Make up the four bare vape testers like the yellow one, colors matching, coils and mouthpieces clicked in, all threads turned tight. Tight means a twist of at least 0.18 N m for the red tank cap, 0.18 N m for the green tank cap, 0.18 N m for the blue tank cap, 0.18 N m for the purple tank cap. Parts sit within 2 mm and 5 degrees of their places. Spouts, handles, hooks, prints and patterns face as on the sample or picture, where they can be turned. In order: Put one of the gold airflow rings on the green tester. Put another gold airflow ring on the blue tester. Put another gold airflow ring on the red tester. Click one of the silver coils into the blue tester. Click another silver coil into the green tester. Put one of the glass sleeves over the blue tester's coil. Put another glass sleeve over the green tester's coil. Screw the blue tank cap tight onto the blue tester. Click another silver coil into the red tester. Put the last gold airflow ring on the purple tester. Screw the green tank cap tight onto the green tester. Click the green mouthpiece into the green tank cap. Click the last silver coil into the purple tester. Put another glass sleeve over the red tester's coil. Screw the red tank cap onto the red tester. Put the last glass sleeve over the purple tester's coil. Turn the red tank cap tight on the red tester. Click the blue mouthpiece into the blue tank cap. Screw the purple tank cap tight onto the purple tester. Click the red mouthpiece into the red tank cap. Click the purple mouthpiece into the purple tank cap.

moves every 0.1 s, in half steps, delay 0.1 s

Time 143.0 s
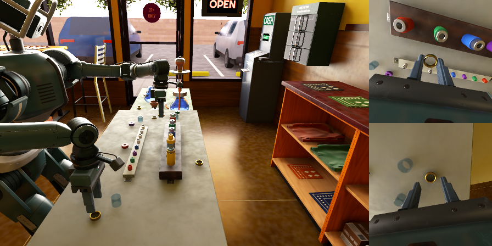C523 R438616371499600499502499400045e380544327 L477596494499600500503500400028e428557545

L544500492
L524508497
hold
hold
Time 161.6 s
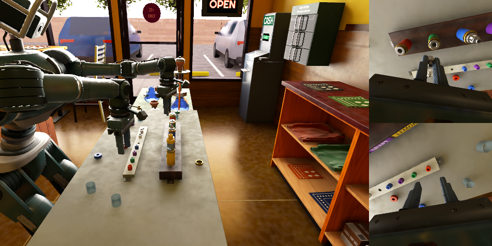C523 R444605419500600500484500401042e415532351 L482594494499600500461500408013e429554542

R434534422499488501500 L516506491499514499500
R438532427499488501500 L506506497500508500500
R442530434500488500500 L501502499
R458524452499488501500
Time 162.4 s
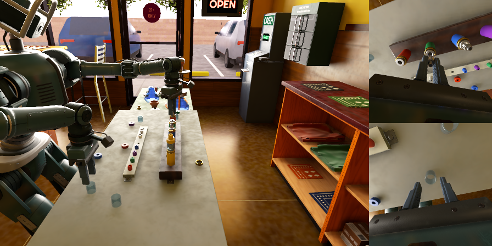C523 R425615398500600499500499400042e394541333 L486594492499600500453500412013e430554540

hold
R501510499 L500508500
R501524499 L500514500
R500536500 L501518501
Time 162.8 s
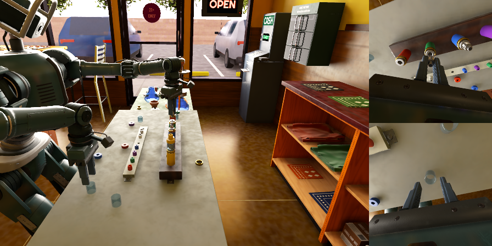C523 R425616398500600499500499400042e394542333 L486595492499600500453499412013e430555540

R500540500 L500518503
R500532500e510504505 L499520501
R500520500500500500481 L499520499
R501510501 L500522500
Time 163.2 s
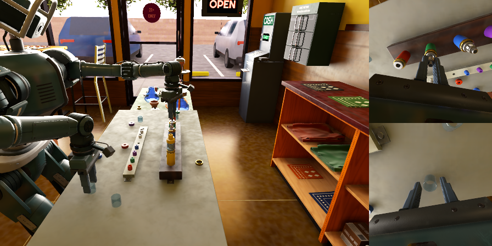C523 R425624397500600499500499400041e396543334 L485600492499600500453500412013e430557541

L500526500
L500534500
L500546500
R503502500501500501493 L500550500
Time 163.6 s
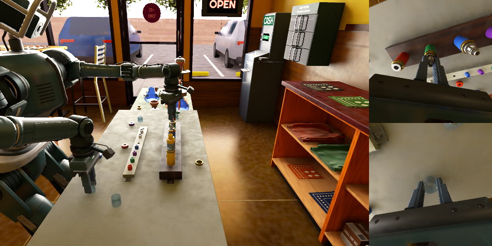C523 R425624398500600499500499400027e397543334 L485601492501600499453500412013e430558541

R504502499501500501504
L500540500
L500528500
L500512500
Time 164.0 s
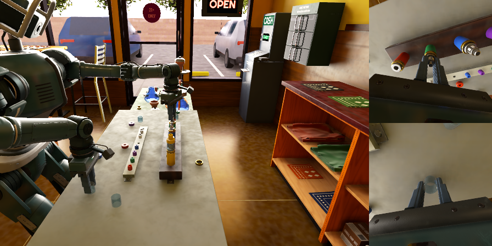C523 R425624397500600499500499400027e396543334 L486601492501600499453500412013e429558541

L500498500
L500494500
hold
hold
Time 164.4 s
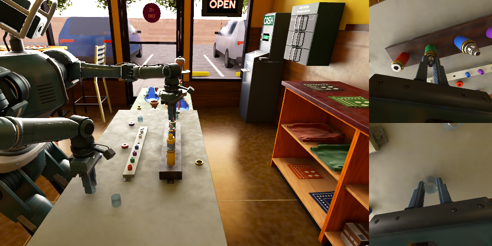C523 R425624397499600499500499400027e396543334 L486601492500600500453500412013e430558541

L500494500500500500511
Le501486501
hold
hold
R503494503 L500498500
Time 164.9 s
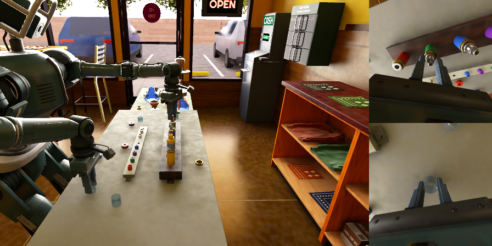C523 R425624397499600499500499400027e396543334 L486600492500600500453500412024e430556541

R505484506 L500488500500494500500
R516472520 L500474500500488500500
R534460540499498499500 L499460501500486500500
R550454557 L501460513500488500518
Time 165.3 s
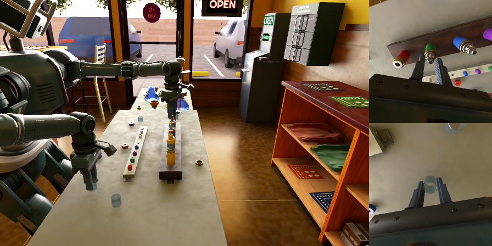C523 R428620401500600499500499400027e401540337 L485596492500600500458500409024e430554541

R557454567 L501468534500488500500
R559454570e565466565 L502484555500488500500
R561456572e560466568 L503500571500488500500
R562458573 L502512579499488501500
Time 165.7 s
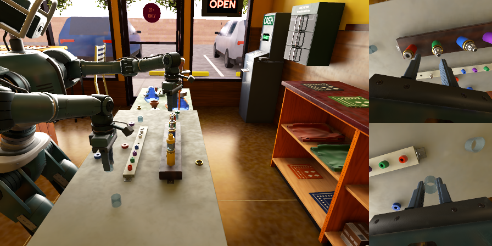C523 R440610415500600499500499400027e415533351 L486590501501600500467500406042e428552547

R564460572 L502520582499488501500
R564462572 L502524582500488500500
R562462573500498500500 L501528581501488499500
R562464573 L502530579500488500500
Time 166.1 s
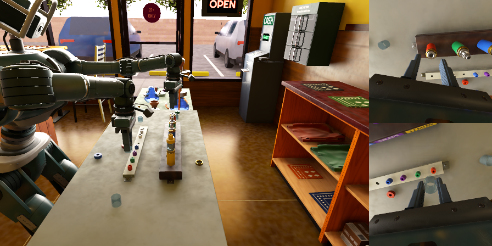C523 R454601431500600499501499400027e426530367 L486595519500600499476499403042e422555557

R562466573 L502530579500488500500
R562468573 L502534579501488501500
R566468575501500499500e523492590 L503536577500488500500
R566470575 L503538577500488500500e478506526
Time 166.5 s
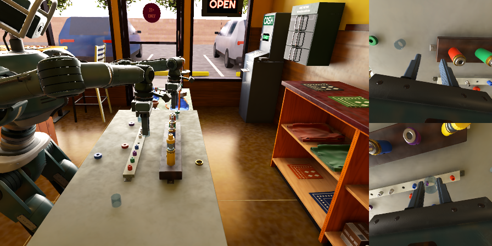C523 R468593447499600499502499400027e432529386 L487602536500600499484499401042e417558564

R566472575 L503538577501488499500
R565480573 L503536568501488499500
R562492570 L502538558500488500500
R549504556 L501534543500488500500
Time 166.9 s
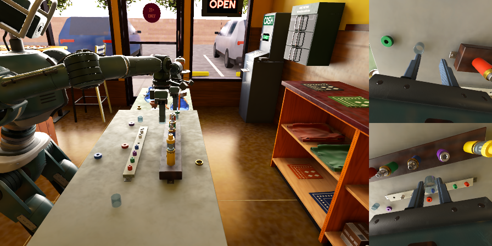C523 R482588463499600500502500400027e435531409 L488610551500600500493500400042e414560567

R528514531 L500524524500488500500
R515516511500498497500 L500514508500492500500
hold
R501502501500500500500
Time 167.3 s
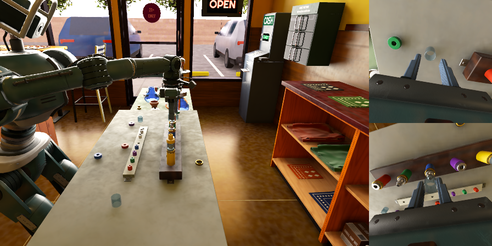C523 R487590469500600500503500400027e434535417 L488615556500600499501499400042e413562568

hold
hold
R500516497 L501510501
R500530497500500497500 L501522501
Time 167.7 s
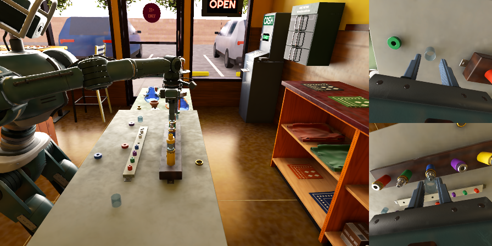C523 R487591469500600500502500400027e434535417 L488615556500600499501499400042e413562568

R501536499 L500536500
R500534500 L499540499
R500528500 L500532500
R500522500 L500520500501498499481
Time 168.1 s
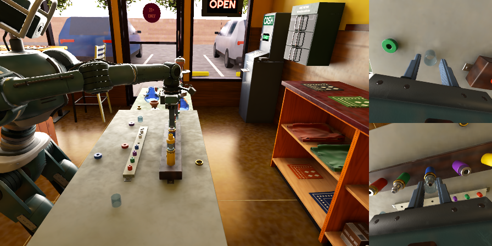C523 R487598469501600499502499400027e435539416 L488622556500600499500499400042e413565567

R500520500 L500510500
R500520500 L501504501500500500500
R500520500
R501524499
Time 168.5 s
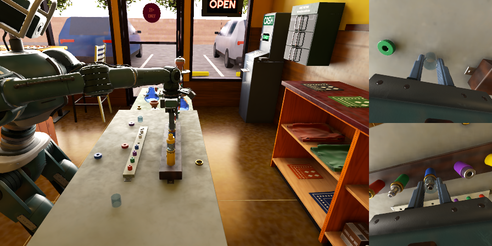C523 R487600469501600500502500400027e435540416 L488624556501600500501500400027e413566567

hold
R500522500 L501502499500500500493
R500516500 L501502499500500500504
R500508500 L501502501
R500506500
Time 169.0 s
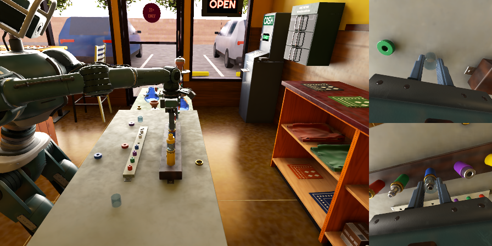C523 R487600469501600499502499400027e435540416 L488624556501600500501500400027e413566567

hold
hold
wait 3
R500506500500500500510
hold
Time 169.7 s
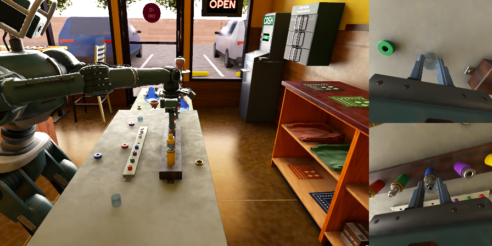C523 R487600469501600499502499400028e435540416 L488624556501600500501500400027e413566567

hold
hold
R501498501 L500500500
R503486500 L500492500
R500474500 L502480496
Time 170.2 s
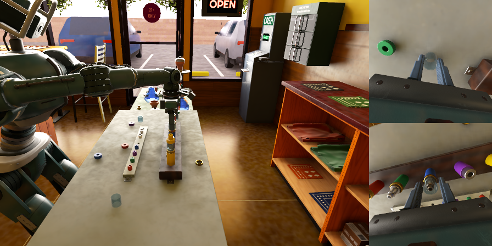C523 R487601469501600499502499400037e435539416 L488624556501600500501500400027e413565567

R489462497 L501460480
R475460493500500500507 L499448466
R450474484 L498442450e510474496
R422498477 L498440436500498500500
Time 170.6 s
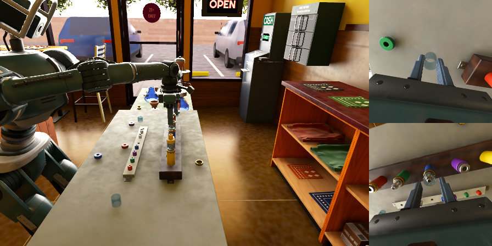C523 R484593468501600500502500400044e435533409 L488615551501600500501500400027e414561567

R408514474500500503500e496474425 L497444426
R405522473e493476436 L497448423
R403530472e492486442 L497452423
R405534471 L499454422
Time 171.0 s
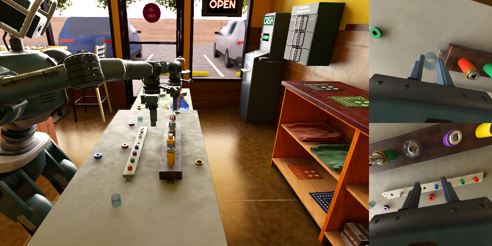C523 R464596463501600499502499400044e434529394 L487603536501600500502500400027e418557563

R406536472 L498458421
R408536474 L498460418
R408536474 L498462418
R408538474 L498466418500498500500
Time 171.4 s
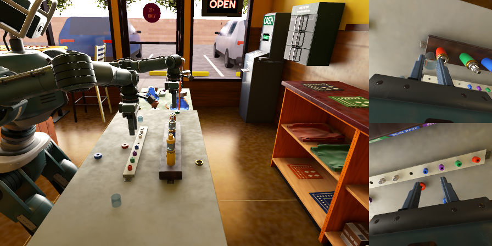C523 R444604457501600499502499400044e432529386 L486594518501600500502500400027e424554554

R408538474e496500484 L498470415
R409538475e499500493 L498478415
R415538475e501504499 L499490422
R425536477e503510503 L498502436
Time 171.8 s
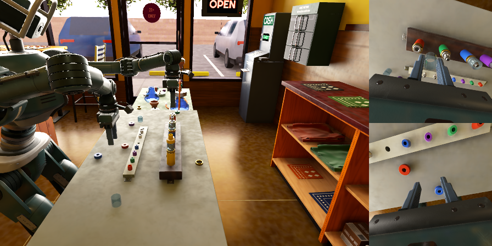C523 R424612452501600499502499400044e432529384 L486588500501600500503500400027e429552543

R445526485e504510504 L499514460
R465516491e504506504 L499518482
R483506496 L500512494
hold
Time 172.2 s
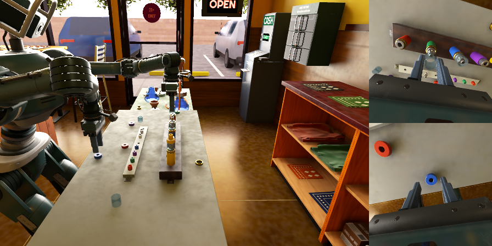C523 R414617449501600499502499400044e433530385 L486590492501600500503500400027e430553540

R500500500 L500500500
hold
R500502500 L500502500
R500510500 L500514500
R500520500 L500528500
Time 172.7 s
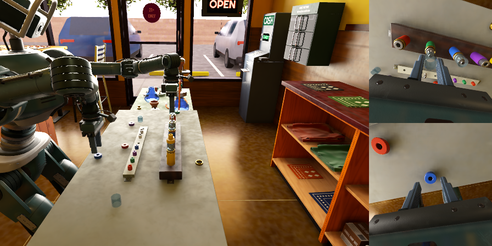C523 R414618449501600499502499400044e433531385 L486591492501600500503500400027e430554540

R501530501 L500536503500498497500
R503534500 L500534503
R500530500 L500526500500500500500
R500520500501500501477 L500522500
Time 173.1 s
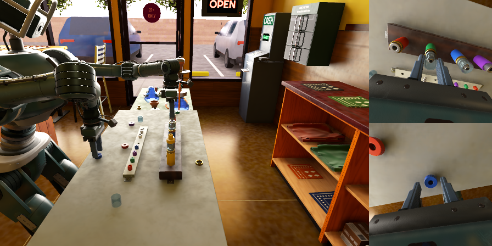C523 R414624449501600499502499400044e434535387 L486598492502600500504500400027e429558541

L500520500
R500502500500500500500 L500520500
L500522500e498500504
L500526500e498502504
